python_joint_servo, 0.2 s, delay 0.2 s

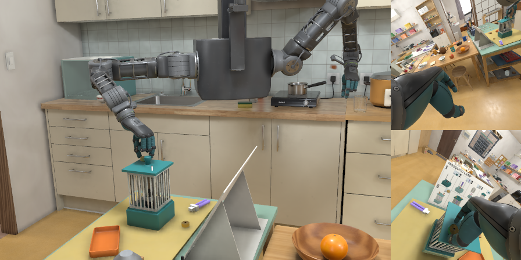R joints 96 91 -107 109 -70 49 140, 459 -401 234, 0 1 -100, 66 75 0, 19, tips 15 23 124, 15 70 125, 7 44 74, -10 40 66. L joints -17 146 -116 120 50 84 23, -17 546 332, -2 -17 -98, -99 17 0, 23, tips 15 -20 124, 15 -73 125, 7 -43 74, -10 -40 66. Torso joints 389. Base. Camera 1830 -353 644, -97 9 -23, 10 99 -3
right.servo_j([1.676, 1.585, -1.874, 1.910, -1.225, 0.850, 2.438])
right.gripper.move(0.019)
right.move_thumb(0.015, 0.023, 0.124)
right.move_index(0.015, 0.070, 0.125)
right.move_middle(0.007, 0.044, 0.074)
right.move_ring(-0.010, 0.040, 0.066)
left.servo_j([-0.300, 2.554, -2.016, 2.086, 0.865, 1.464, 0.403])
left.gripper.move(0.023)
left.move_thumb(0.015, -0.020, 0.124)
left.move_index(0.015, -0.073, 0.125)
left.move_middle(0.007, -0.043, 0.074)
left.move_ring(-0.010, -0.040, 0.066)
torso.move(0.389)
base.move(0.000, 0.000, 0.000)

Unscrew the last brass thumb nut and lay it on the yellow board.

right.servo_j([1.669, 1.583, -1.877, 1.904, -1.223, 0.846, 2.429])
right.gripper.move(0.015)
right.move_thumb(0.015, 0.027, 0.124)
right.move_index(0.015, 0.067, 0.125)
right.move_middle(0.006, 0.044, 0.074)
left.move_middle(0.007, -0.043, 0.073)
